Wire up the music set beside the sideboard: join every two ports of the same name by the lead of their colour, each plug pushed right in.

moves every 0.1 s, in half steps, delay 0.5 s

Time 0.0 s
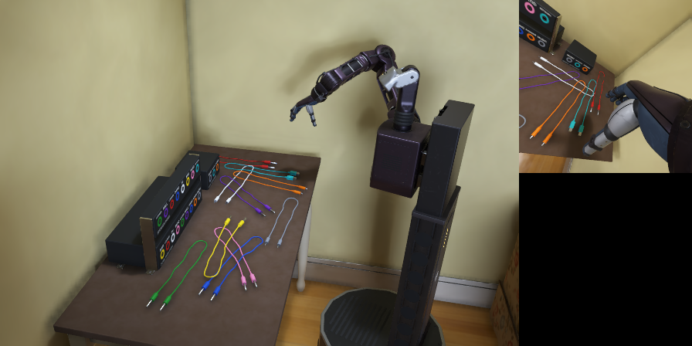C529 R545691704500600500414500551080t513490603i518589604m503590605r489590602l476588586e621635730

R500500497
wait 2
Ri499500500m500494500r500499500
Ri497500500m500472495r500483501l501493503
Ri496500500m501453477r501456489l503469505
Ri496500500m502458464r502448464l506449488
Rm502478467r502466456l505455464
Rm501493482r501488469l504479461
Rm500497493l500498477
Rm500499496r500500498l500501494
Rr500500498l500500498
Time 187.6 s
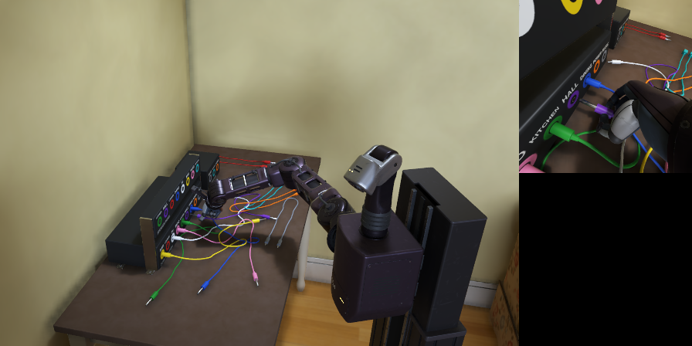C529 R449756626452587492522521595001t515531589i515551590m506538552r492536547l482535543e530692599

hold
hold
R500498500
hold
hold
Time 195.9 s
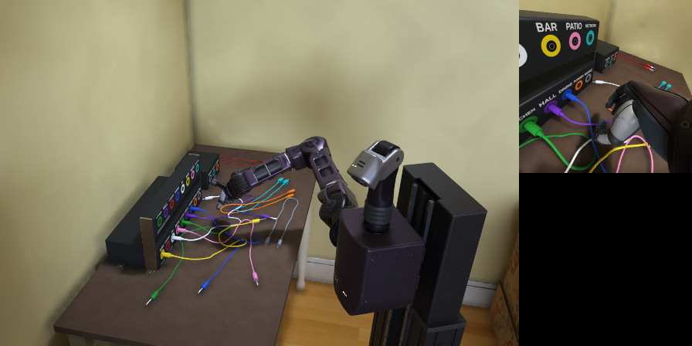C529 R465741629453588504508500600013t514521591i514558591m505536562r492534556l482533550e547678610

B465441517
B464438518
B463437519
B462436519
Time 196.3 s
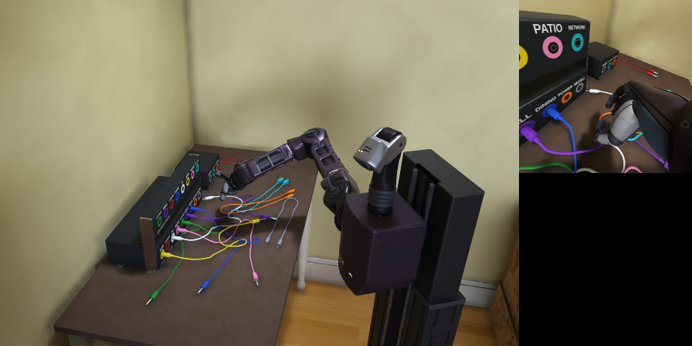C529 R467741644453588502504500600013t514521591i514558591m505536562r492534556l482533550e549678628

B463437519
B464438518
B465439518
B466442517
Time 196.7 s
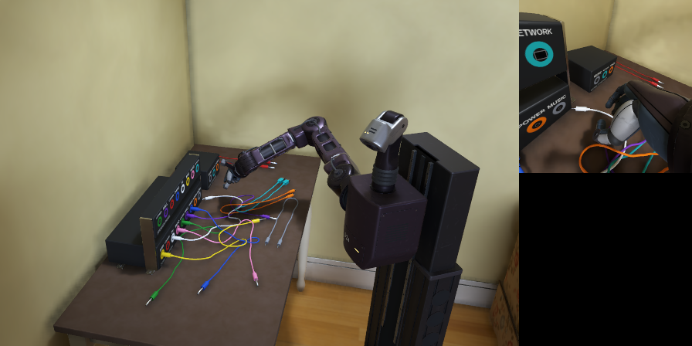C529 R469741666453588500499500600013t514521591i514558591m505536562r492534556l482533550e552678654

B468445516
B470449515
B472454514
B475459512
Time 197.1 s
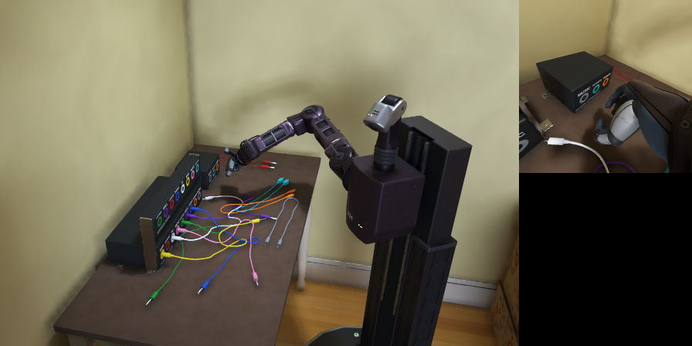C529 R469741688453588497494500600013t514521591i514558591m505536562r492534556l482533550e553678681

B479465510
R500498494 B483471508
B487477507
B491484505
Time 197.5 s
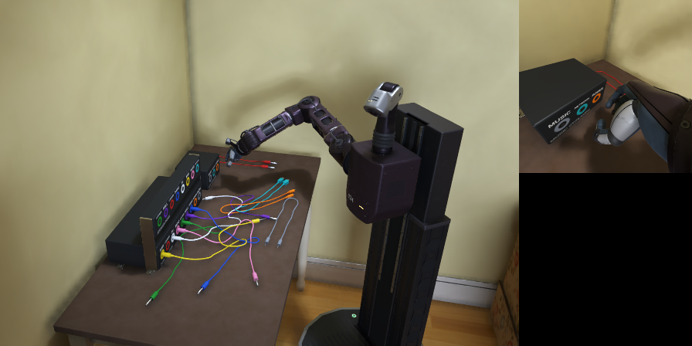C529 R468741708453588495489500599013t514521591i514558591m505536562r492534556l482533550e552678705

B495491503
hold
hold
hold
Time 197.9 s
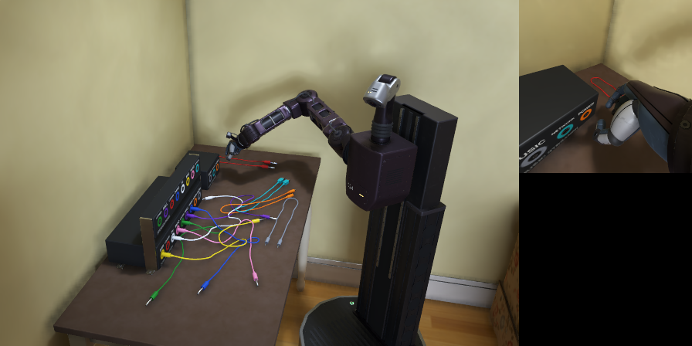C529 R467741722453588493486500599013t514521591i514558591m505536562r492534556l482533550e551678721

hold
hold
hold
hold
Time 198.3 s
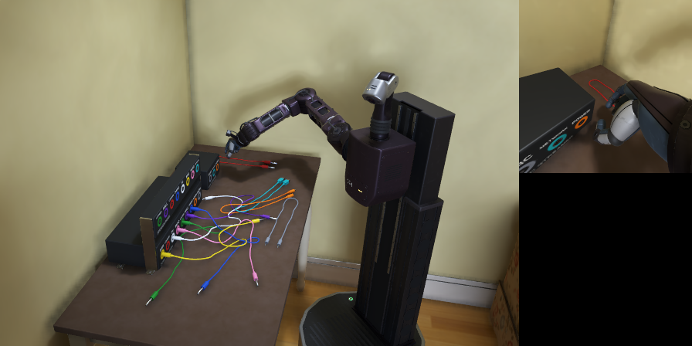C529 R467741725453588493485500599013t514521591i514558591m505536562r492534556l482533550e551678726

hold
R499498499501498501500
R494496494504490501500
R487492490507478501500
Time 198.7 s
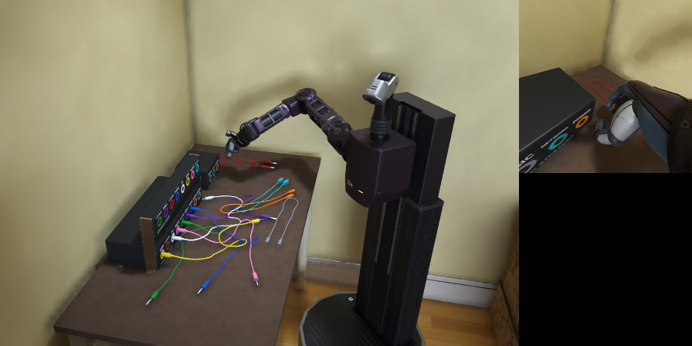C529 R467741725453588493485500599013t514521591i514558591m505536562r492534556l482533550e551678726

R480488483511464503500e501486499
R475484474516450504500e503476497
R472480463521436504500e501470496
R472480446528424503500e500468494
R478480429534410503500e497464491
R489488412538398499500e493460487
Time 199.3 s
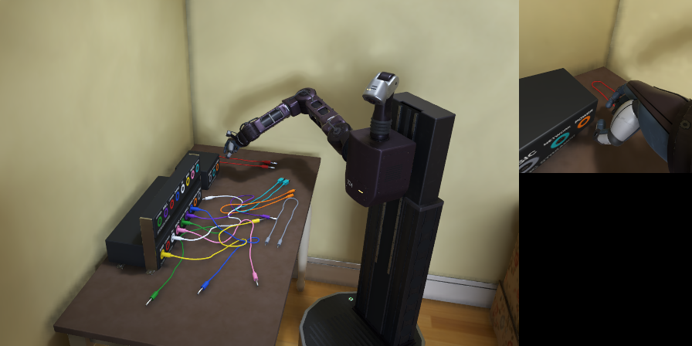C529 R466740724453588492479498598013t514521591i514558591m505536562r492534556l482533550e551678726

R506496398541386496500e490456484
R529510387544378490500e482456479
R553524380544370488500e475456474
R581536383543364483500
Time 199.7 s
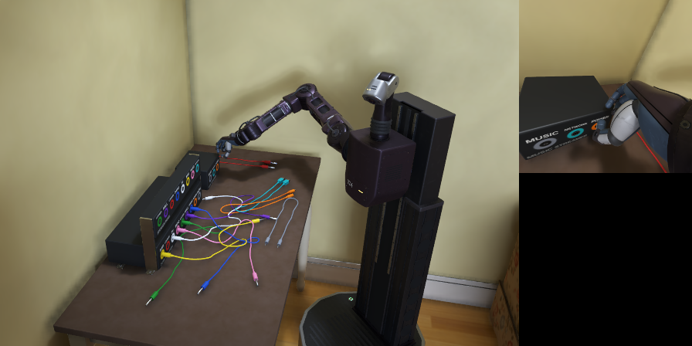C529 R460737718456589486442484580013t514521591i514558591m505536562r492534556l482533550e551673725

R607546395538360476500
R628548413534358472500
R639546439526364469500e451476459
R646538463519370465500
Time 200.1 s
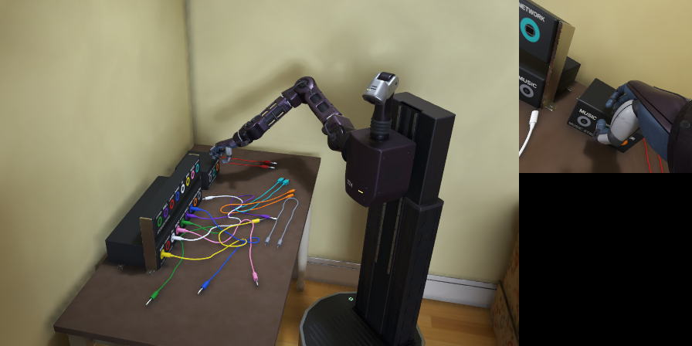C529 R461736699471594483405473515013t514521591i514558591m505536562r492534556l482533550e549665722

R644528484512380460500
R633516504507392456500
R617506516504404456500e455500463
R595496522500420460500e459500464
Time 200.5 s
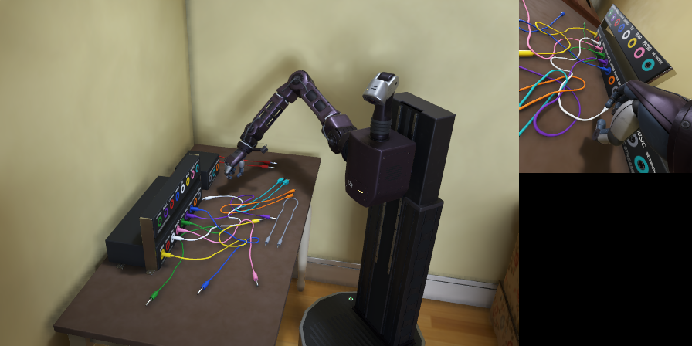C529 R481745679496600495431493428013t514521591i514558591m505536562r492534556l482533550e542657715

R575492522499436465500
R554490520499452473500
R534492514500470480500
R517494506500486489500
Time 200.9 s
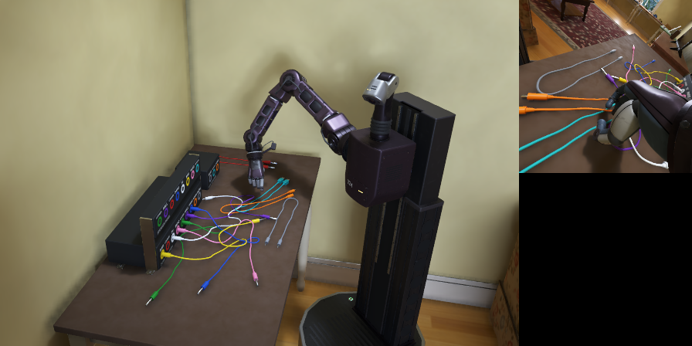C529 R509751675519598511507510401013t514521591i514558591m505536562r492534556l482533550e534654708

R507498501
R501500499500498500500
R501500499
hold
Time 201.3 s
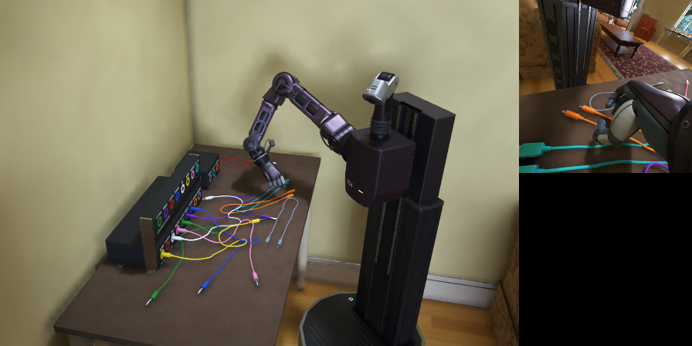C529 R525750680533591523552503415013t514521591i514558591m505536562r492534556l482533550e527654702

hold
hold
hold
hold
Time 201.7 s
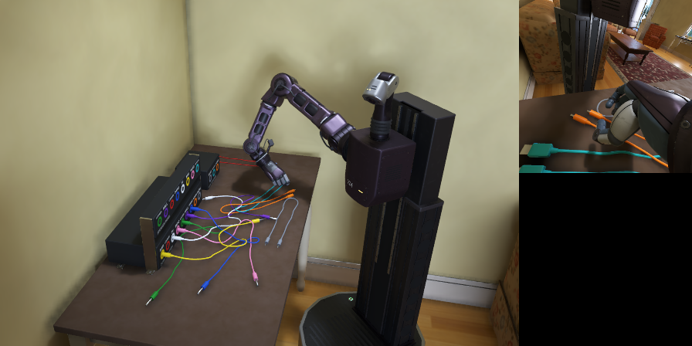C529 R527749681536590525558500418013t514521591i514558591m505536562r492534556l482533550e526654701

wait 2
R514506511
R528514526
R538526533
R535536530
R523544520
R510544510
R501540504
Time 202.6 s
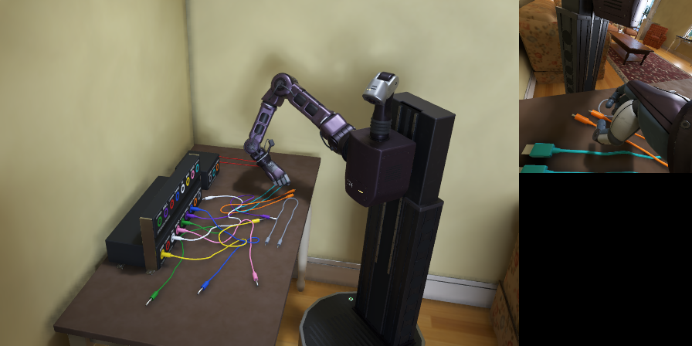C529 R528750683536590525558500418013t514521591i514558591m505536562r492534556l482533550e526654702

R497532506
R494524506
R494516506
R496508504
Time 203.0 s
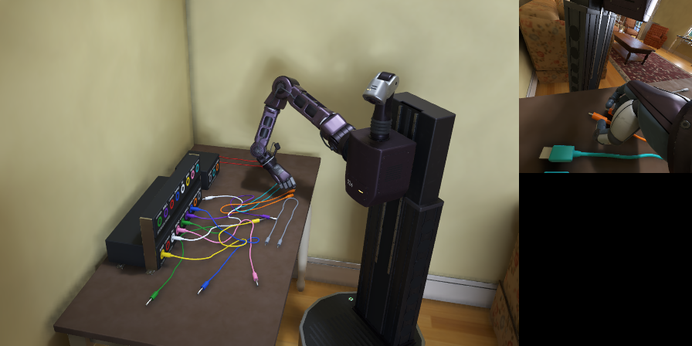C529 R534757688536590525558500418013t514521591i514558591m505536562r492534556l482533550e527658705

hold
hold
R501500499
hold
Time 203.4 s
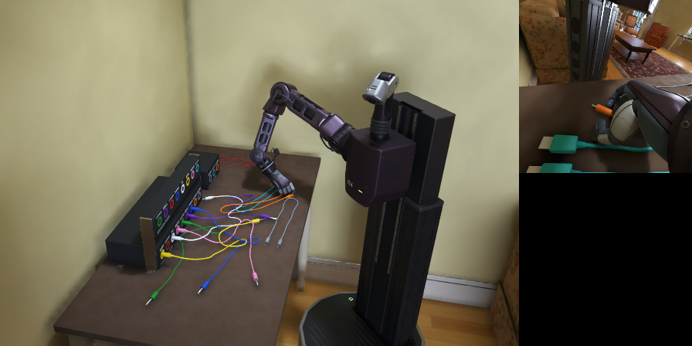C529 R533763689536590525558500418013t514521591i514558591m505536562r492534556l482533550e526665707

hold
hold
hold
hold
